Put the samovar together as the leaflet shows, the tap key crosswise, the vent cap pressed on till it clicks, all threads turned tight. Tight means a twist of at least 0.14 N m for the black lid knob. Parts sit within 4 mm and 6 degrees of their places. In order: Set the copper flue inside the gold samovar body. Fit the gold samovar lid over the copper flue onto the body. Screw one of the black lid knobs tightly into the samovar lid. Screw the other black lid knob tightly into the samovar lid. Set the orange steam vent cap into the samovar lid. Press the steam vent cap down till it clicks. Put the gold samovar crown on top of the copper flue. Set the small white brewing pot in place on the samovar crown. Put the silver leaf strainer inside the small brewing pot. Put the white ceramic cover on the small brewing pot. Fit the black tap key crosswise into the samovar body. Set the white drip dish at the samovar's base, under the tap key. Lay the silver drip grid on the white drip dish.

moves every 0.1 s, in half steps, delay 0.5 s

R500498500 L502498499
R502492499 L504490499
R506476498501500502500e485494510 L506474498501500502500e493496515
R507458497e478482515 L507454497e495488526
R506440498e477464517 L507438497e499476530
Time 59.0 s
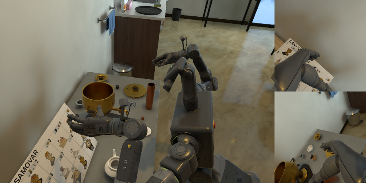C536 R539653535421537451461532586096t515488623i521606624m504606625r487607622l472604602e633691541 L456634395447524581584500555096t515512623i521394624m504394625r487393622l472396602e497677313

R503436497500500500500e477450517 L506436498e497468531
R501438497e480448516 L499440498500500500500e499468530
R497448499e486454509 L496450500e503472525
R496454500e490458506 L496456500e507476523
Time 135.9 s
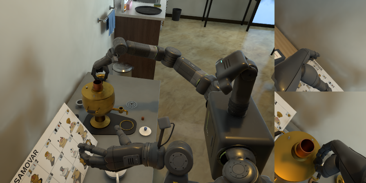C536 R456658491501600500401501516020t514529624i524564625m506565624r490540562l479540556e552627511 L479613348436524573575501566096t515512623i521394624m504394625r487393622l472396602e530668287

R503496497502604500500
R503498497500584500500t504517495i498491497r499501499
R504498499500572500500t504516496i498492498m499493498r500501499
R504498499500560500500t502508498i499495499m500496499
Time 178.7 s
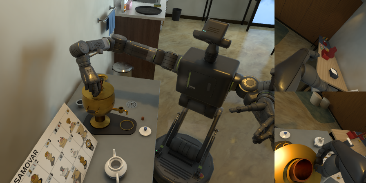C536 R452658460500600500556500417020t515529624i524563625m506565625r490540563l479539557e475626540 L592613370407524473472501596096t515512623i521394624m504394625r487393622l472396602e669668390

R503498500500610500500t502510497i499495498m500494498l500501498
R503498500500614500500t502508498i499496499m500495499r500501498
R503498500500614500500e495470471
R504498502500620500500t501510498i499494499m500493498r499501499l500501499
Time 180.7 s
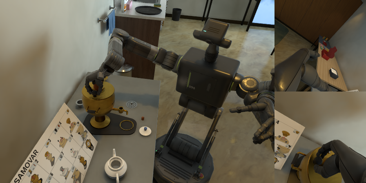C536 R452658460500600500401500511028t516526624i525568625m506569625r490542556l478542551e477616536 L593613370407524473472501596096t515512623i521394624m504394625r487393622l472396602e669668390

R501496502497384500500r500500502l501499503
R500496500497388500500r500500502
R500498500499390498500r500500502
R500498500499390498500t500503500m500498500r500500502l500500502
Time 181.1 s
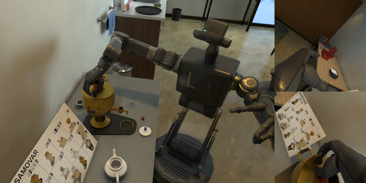C536 R452658460500600502424501435035t515522625i524572625m506572625r490540562l478540555e478627552 L592613370407524473472501596096t515512623i521394624m504394625r487393622l472396602e669668390

R501498502500384500500t500506500i500496501m500495500
R503498500498382501500
R504496499497414500500i500496500m500495500
R503496498497458500500m500499500
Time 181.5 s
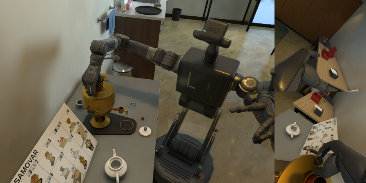C536 R452658460500600501488501401034t515523625i524572625m506572625r490540565l479539558e478630553 L592613370407524473472501596096t515512623i521394624m504394625r487393622l472396602e669668390

Rt500509498i500496499m500497499r500500499l500500499
Rt501516495i499494498m500494497r500500497l501500497
Rt501519494i499492498m500492497
Rm500491496r500500497l501501497
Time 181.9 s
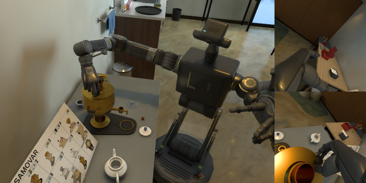C536 R452658460500600500555500416026t515527625i524568626m506567625r490540566l479539560e475627541 L592613370407524473472501596096t515512623i521394624m504394625r487393622l472396602e669668390

R503496500501520502500t501518494i499492498m500489496r500500497l501500497
R503496500501562502500
R502496503501600502500t501519494r500500497l500500498e516516576
R502496503498616501500r500500497l500500498
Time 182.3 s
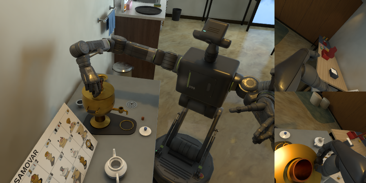C536 R452658460500600500559499419021t516530624i523565625m506567625r490540564l479539557e475627540 L592613370407524473472501596096t515512623i521394624m504394625r487393622l472396602e669668390

R504496502498616501500t502518494i499493498l500500498
R504498499497614500500t502517495i499494499r500501497l500501498
R503496498500612500500t502515496i499495499m499490497
R502498499500614500500m499491497e500480490
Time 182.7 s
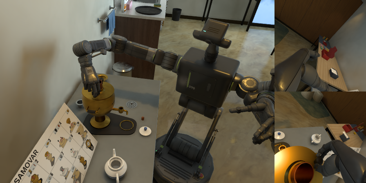C536 R452658460500600501529501404021t515530624i523564625m507567625r490540561l479539555e476629547 L592613370407524473472501596096t515512623i521394624m504394625r487393622l472396602e669668390

R503498500500620500500t502512497i500496499m499493498r499501499l500501499
R503498500500624500500t502511497i500497499m500494498
R503498500500628500500t501508498m500494498r500501499l500501499e491442423
R501498502500628500500t501507498i499497499m500494498r500502499
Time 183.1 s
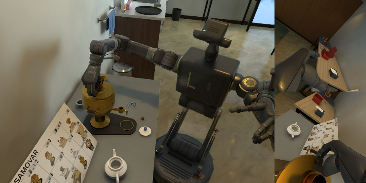C536 R452658460500600500457500410021t515530624i523565625m506567625r490541557l479540552e479631555 L592613370407524473472501596096t515512623i521394624m504394625r487393622l472396602e669668390

R502498503502628499500
R502498503502630499500m500493497e503450386
R504498502503626500500m500494498e514444388
R502496503501592502500t500503499i500498499m500498499
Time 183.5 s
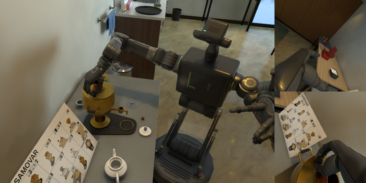C536 R452658459500600499405500467021t515530624i524565625m506567626r490542556l478541551e477624546 L592613370407524473472501596096t515512623i521394624m504394625r487393622l472396602e669668390

R502496503t499500500i501500500m500501501
R501498504500476500500t500499500i500501500m500502500
R501498504500420500500t500499500i500502500m500503500e496510566
R501498504500386500500t500498500i499502500m500503500
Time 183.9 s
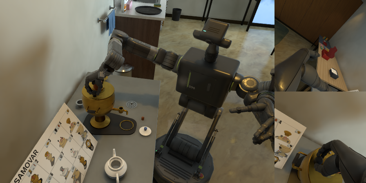C536 R452658459500600500412500548022t517530624i524566625m506566625r490543556l478541551e478613526 L592613370407524473472501596096t515512623i521394624m504394625r487393622l472396602e669668390

R501498502500374500500t500496500i500504500m500505500
R501498502500372500500m500503500
R502498499500370500500t499496500i500501500m500501500r500499502l500499501e503564599
R503496500499372498500r500499504l500498505
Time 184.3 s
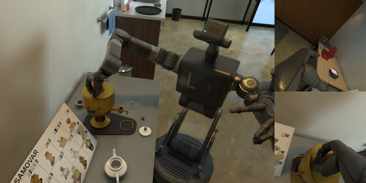C536 R452658459500600500412500547025t517528625i524568625m506568625r490543556l478541551e478612527 L593613370407524473472501596096t515512623i521394624m504394625r487393622l472396602e669668390

R503496500497374500500i499500500r500497505
R501496502497380500500i500501500r500498506
R500498500497384500500r500500504
R500496500497388500500r500501504l501500502e500504500
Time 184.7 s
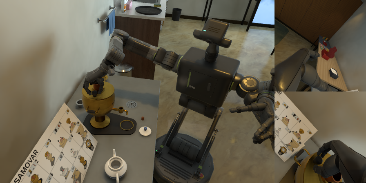C536 R452658460500600501406501467033t516524625i524571625m506572625r490543556l478541551e478622546 L592613370407524473472501596096t515512623i521394624m504394625r487393622l472396602e669668390

R500496500497390500500r500500502
R500496500498388501500t499504500i500498500m500497500r500499503l501500504
R501496502500382500500t499505500i500496500m500495500
R503498500499386498500m500495500r500500501l500500502
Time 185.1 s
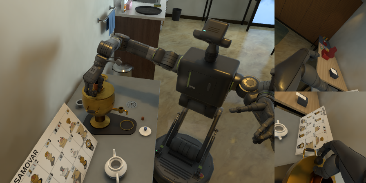C536 R452658460500600501457501410034t516523625i524571625m506572625r490540563l478539556e479630555 L592613370407524473472501596096t515512623i521394624m504394625r487393622l472396602e669668390

R504496499497422500500t500503500i500496500m500496500
Rt500501500i500501501m500499500
Rt500508498i499498500m500497499r500500499l500500499
Rt501516495i499495498m500494497r500500497l500500497
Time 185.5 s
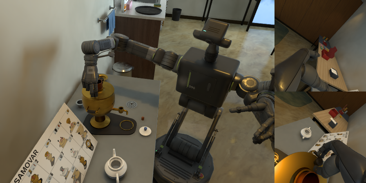C536 R452658460500600501528501404029t515526624i524570625m506569625r490540566l479539559e477628548 L592613370407524473472501596096t515512623i521394624m504394625r487393622l472396602e669668390

R501498502500500500500t502522493i499491497m500490496l501500497
Rt502519494r500500497
Rt501519494i499493498m500488495r500500497l501501498
R503496500501528502500l501500498
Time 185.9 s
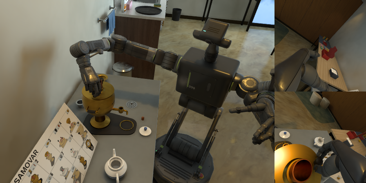C536 R452658460500600499559499419025t515527625i524568626m506566626r490540566l479539560e475626540 L592613370407524473472501596096t515512623i521394624m504394625r487393622l472396602e669668390

R503498500501570502500r500500497l500500498
R501498502500606500500m499488496r500500497l500500498
R502496503500618500500
R503496500500618500500r500501497l500501498
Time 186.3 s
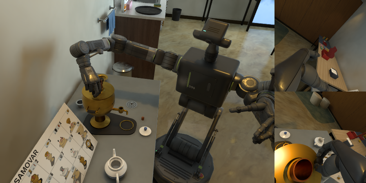C536 R452658460500600499559499419020t516530624i524565624m506566625r490540562l479539556e475626540 L592613370407524473472501596096t515512623i521394624m504394625r487393622l472396602e669668390

R503498500500614500500
R502498499498612501500e505494509
R503498500498614501500r499501499l500501499
R503498500500616500500
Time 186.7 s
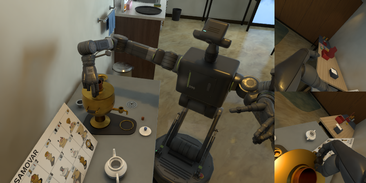C536 R452658460500600501507501400020t515530624i523564624m506566625r490540559l479540554e477630551 L592613370407524473472501596096t515512623i521394624m504394625r487393622l472396602e669668390

R503498500500620500500e493448445
R501498502500624500500t502518494r500501499l500501499
R502498503500628500500
R502498503502630499500
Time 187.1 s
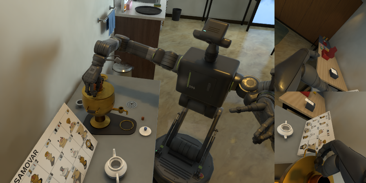C536 R452658460500600500438500421020t515530624i523564624m506566625r490541557l479541552e478630554 L592613370407524473472501596096t515512623i521394624m504394625r487393622l472396602e669668390

R502498503502630499500e504450385
R502498503502624499500t500514496i499494499m500490496r500501500e514448391
R504496505501586502500t500506499i500498500m500496499
R504496505500538500500t499500500i500501500m500501500r500499500
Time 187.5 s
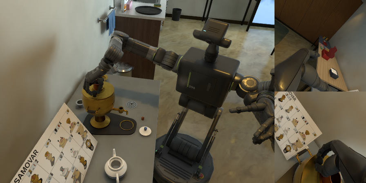C536 R452658459500600499401500489020t516531624i524565624m506566625r490542556l478542551e477620541 L592613370407524473472501596096t515512623i521394624m504394625r487393622l472396602e669668390

R504498505499472498500t499499500m500502500r500499500e500498523
R502498506500416497500t499499500i500502500m500502500
R502498503502382499500t499498500i500502500m500503500
R501498502500372500500t500497500i500503500m500504500e495546608
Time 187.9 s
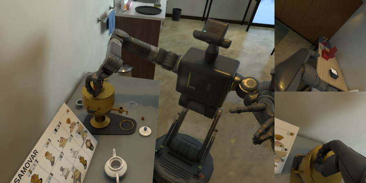C536 R452658459499600500420499561021t517530624i524565625m506566625r490543556l478542551e479611523 L592613370407524473472501596096t515512623i521394624m504394625r487393622l472396602e669668390

R500498500499372498500i499503500m500503500
R500498500499372498500l500500501
R501498502498376501500t499497500i500501500r500498503l500499501
R501496502498380501500r500499506l501498505
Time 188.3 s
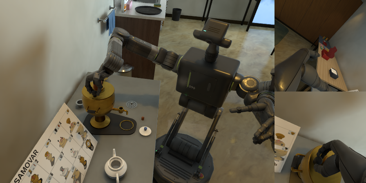C536 R452658460500600501403500526026t516528624i524568625m506569625r490542556l478542551e478614532 L593613370407524473472501596096t515512623i521394624m504394625r487393622l472396602e669668390

R501496502497384500500r500499505l501498506
R503496500497386500500l500499504e505518519
R502496499497388500500r500500502l500500503
R500496500497388500500r500500502
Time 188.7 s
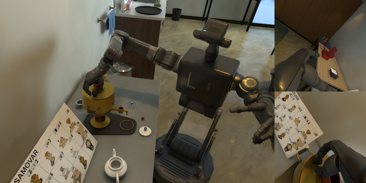C536 R452658460500600501415501447031t516525624i523571625m506571625r490541557l478542552e478625550 L592613370407524473472501596096t515512623i521394624m504394625r487393622l472396602e669668390

R500496500499388498500t499503500i500498501m500496500r500500504l501499503
R501498502499384498500t499505500i500496501m500495500
R503498500497388500500i500496500m500495500
R504498499497422500500t500501500i500498500m500499500
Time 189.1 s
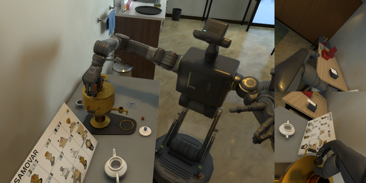C536 R452658460500600501474501403033t516523624i524571625m506571625r490540562l478540557e479629555 L592613370407524473472501596096t515512623i521394624m504394625r487393622l472396602e669668390

R503496498t501506499i499497499m500497499r500500499l500500499
R503496500t501514496i499494498m500494497r500500497l500500497
Rt502521493i499490497m500491496l501500497
Rr500500497
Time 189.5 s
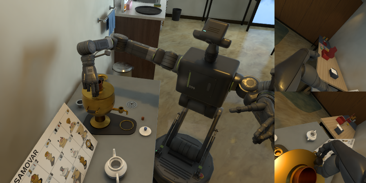C536 R452658460500600500545500411026t515526624i524568626m506567625r490540566l479539560e476627544 L592613370407524473472501596096t515512623i521394624m504394625r487393622l472396602e669668390

R501496502501528502500t501519494i499491498m500489496r500500497l501501497
R501496502501570502500
R502496503501604502500r500500497
R504496502498612501500r500500497l500500498
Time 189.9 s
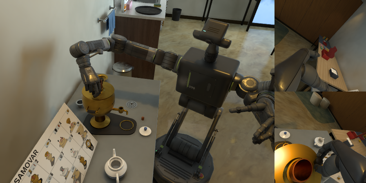C536 R452658460501600500559499419021t516529624i523565625m506566625r490540563l479539557e475626540 L592613370407524473472501596096t515512623i521394624m504394625r487393622l472396602e669668390

R503496500498612501500t502517495i499493498m499490497l500500498
R504496499498610501500t503516495i499494498r500501497l500500498
R504496499500612500500m499491497l500501498e506490511
R503496500500614500500t503514496
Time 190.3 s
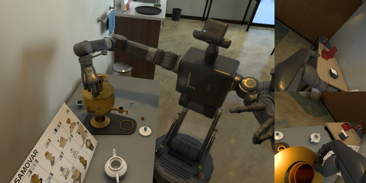C536 R452658460500600501526501403020t515530624i524564625m507566625r490540560l479540555e477629548 L592613370407524473472501596096t515512623i521394624m504394625r487393622l472396602e669668390

R503496500500616500500i499495498m500492497r499501499
R503498500500620500500t502514496i499494498l500501499
R503498500500624500500m500491497r499502499e492440425
R501496502500628500500t501516495i498492498m500490496
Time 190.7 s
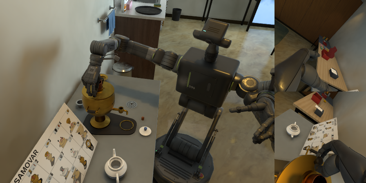C536 R452658460500600500455500410020t515530624i524564625m506566625r490541557l479540552e479631555 L592613370407524473472501596096t515512623i521394624m504394625r487393622l472396602e669668390

R502496503500630500500t501517495
R502498503502630499500e503450386
R504498502502626499500t501514496i499493498m500492497e513448386
R502496503503592500500t500506498i500497499m500496499
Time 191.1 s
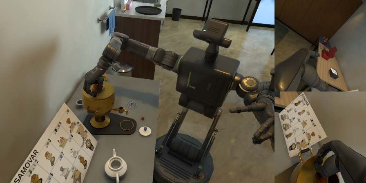C536 R452658459500600500406500467021t516530624i524565625m506566625r490542556l478542551e477623546 L592613370407524473472501596096t515512623i521394624m504394625r487393622l472396602e669668390

Rt500499500i500501500m500501500
R504496505500476500500e500498520
R504498505499420498500t500499500i500502500m500502500
R502498503499384498500t499498500i500502500m500502500e493528602
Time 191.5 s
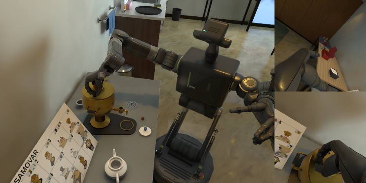C536 R452658459500600499412501548021t516530624i523565625m506566625r490543556l478542551e478613526 L592613370407524473472501596096t515512623i521394624m504394625r487393622l472396602e669668390

R501498502500374500500t499496500i500503500m500504500
R500498500500372500500i500503500m500503500
R500498500500372500500t500498500i500502500e502568600
R501496502497374500500t500498500r500498504l500498504
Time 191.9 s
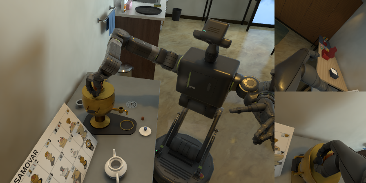C536 R452658459500600500411500547025t517528624i524567625m506567625r490543556l478542551e478611527 L593613370407524473472501596096t515512623i521394624m504394625r487393622l472396602e669668390

R501496502497380500500t499498500r500499504l500499503
R501496502497384500500r500498507l501498506
R501498502498386501500l501499504e506520524
R501498502497390500500r500500504l500500503
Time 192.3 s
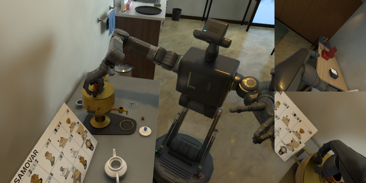C536 R452658460500600501406501467032t516524624i524571625m506571625r490543556l478542551e478622546 L592613370407524473472501596096t515512623i521394624m504394625r487393622l472396602e669668390

R500496500497390500500r500500502l500500502
R500496500500388500500t500502500i500498500m500497500r500500503l500500502
R501498502500382500500t500504500i500496500m500495500l501499502
R503498500500384500500
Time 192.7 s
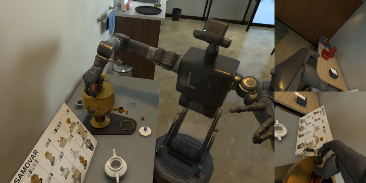C536 R452658460500600501456501410033t515523624i524571625m506571625r490541562l479539556e479630555 L592613370407524473472501596096t515512623i521394624m504394625r487393622l472396602e669668390

R504498499497420500500t500504500i500496500m500496500
R503496498497462500500t500501500i499500500m500499500
Rt500510498i499497499m500496498r500500498l500501498
Rt501517495i499493498m499492497r500500497l501500497
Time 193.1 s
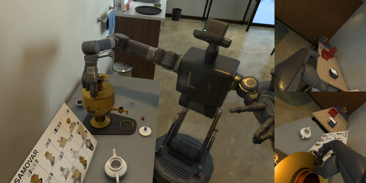C536 R452658460500600501527501404029t515525624i524569625m506569625r490541566l478539559e477628548 L592613370407524473472501596096t515512623i521394624m504394625r487393622l472396602e669668390

Rt501520494i499492498m499491496
Rt501519494i499492498m499489496r500500497l501501497
R503498500503524500500t500512497i499495499m500492497r500500497l501500497
R503498500503566500500
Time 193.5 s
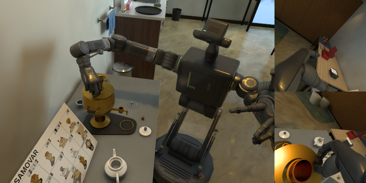C536 R452658459500600499559499419024t516527624i523566625m506566625r490541566l479539559e475626540 L592613370407524473472501596096t515512623i521394624m504394625r487393622l472396602e669668390

R502498503501600502500r500500497l500500498
R502498503498612501500i500496499l500500498
R502498503498612501500t502514496i500495499m500491497r500501497
R503498500500612500500t502517495i499494499m500490497l500501498
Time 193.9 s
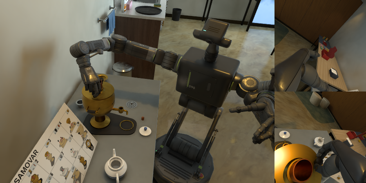C536 R452658459500600500556500417021t516529624i523564624m506565625r490541562l479540555e475626541 L592613370407524473472501596096t515512623i521394624m504394625r487393622l472396602e669668390

R503498500500612500500t503519494i499493498m500489496r500501498e506494511
R503498500500614500500r500501498
R503498500500616500500t502516495i499494498m499490496l500501499
R503498500500620500500t502514495r500501499e492452448
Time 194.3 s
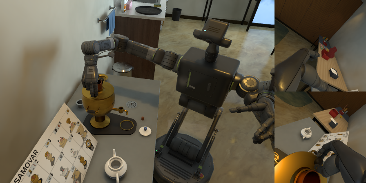C536 R452658460500600500492500400021t515529624i524564625m506565625r490540559l479539553e478631553 L592613371407524473472501596096t515512623i521394624m504394625r487393622l472396602e669668390

R501498502500624500500t502514496r499501499
R502498503501626502500t502515496l500501500
R502498503503628500500t501516495i499493498e499438394
R502498503502630499500r500501500
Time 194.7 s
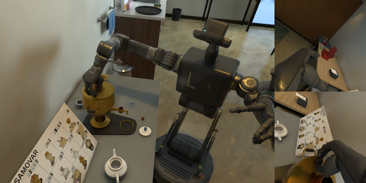C536 R452658459500600500427500432020t515530624i524564625m506566625r490542557l478541551e478628553 L592613370407524473472501596096t515512623i521394624m504394625r487393622l472396602e669668390

R502498503502628499500e510452383
R504498502502596499500t500507498i499497499m500496499
R505498504501550502500t500499500i500501500m500501500r500499500
R504498505500484500500e500500513
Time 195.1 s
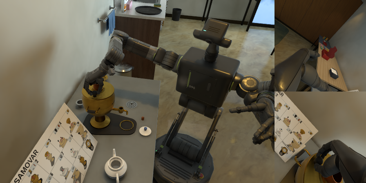C536 R452658459500600499400500505020t517530624i524564625m505565625r489543556l478542551e477618537 L592613370407524473472501596096t515512623i521394624m504394625r487393622l472396602e669668390

R504498505499426498500t500499500i500502500m500502500
R502498503500388497500t499498500i500502500m500502500e494526596
R501498502500374500500t499497500i500503500m500504500
R500498500500372500500i500503500m500503500
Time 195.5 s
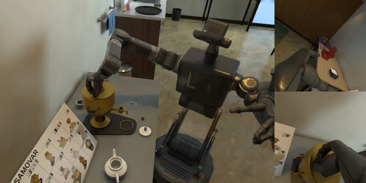C536 R452658459500600500423500564022t517529624i524565625m505566625r490543556l478542551e479612522 L592613370407524473472501596096t515512623i521394624m504394625r487393622l472396602e669668390

R500496500498372501500t500498500i500502500e503562599
R501496502497376500500t499498500r500499502l501498503
R503496500497380500500t499498500r500498506l501497504
R501498502497384500500t499498500m501501500r500500505l500499504
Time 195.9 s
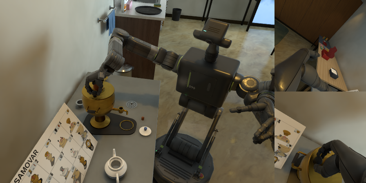C536 R452658460500600501400500510027t517527624i524568625m505569625r490542556l478542551e478616536 L593613371407524473472501596096t515512623i521394624m504394625r487393622l472396602e669668390

R501498502497386500500i500501500r500499503l500499502
R501496502499388498500r500500502l500500502e501508504
R500496500500388500500r500500502
R500496500498388501500t499501500i500498500m500498500r500500504l501500504
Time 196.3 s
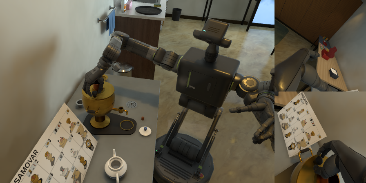C536 R452658460500600501425501434032t516524624i524570625m505571625r490541559l478540553e478627552 L592613370407524473472501596096t515512623i521394624m504394625r487393622l472396602e669668390

R501498502499384498500t499503500i500496500m500495500
R501498502499384498500
R502496499497414500500i500496500m500495500
R503496498498456501500t500503500i500496500
